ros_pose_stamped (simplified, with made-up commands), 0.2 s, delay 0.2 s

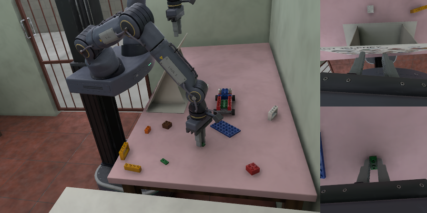R 544 -302 754, 0 0 -100, -29 -96 0, 15. L 322 137 1057, 0 0 -100, 0 -100 0, 36. Base. Camera 809 -1093 1417, -40 77 -50, 91 39 -14
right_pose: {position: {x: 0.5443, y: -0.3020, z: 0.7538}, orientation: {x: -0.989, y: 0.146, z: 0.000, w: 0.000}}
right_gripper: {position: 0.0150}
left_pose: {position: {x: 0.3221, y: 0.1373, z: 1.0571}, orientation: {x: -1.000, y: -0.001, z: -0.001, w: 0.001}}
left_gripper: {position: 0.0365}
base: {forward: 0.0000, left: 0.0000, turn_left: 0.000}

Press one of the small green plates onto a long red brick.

right_pose: {position: {x: 0.5446, y: -0.2983, z: 0.7699}, orientation: {x: -0.989, y: 0.151, z: 0.001, w: 0.000}}
right_gripper: {position: 0.0004}
left_pose: {position: {x: 0.3221, y: 0.1372, z: 1.0571}, orientation: {x: -1.000, y: -0.001, z: -0.001, w: 0.001}}
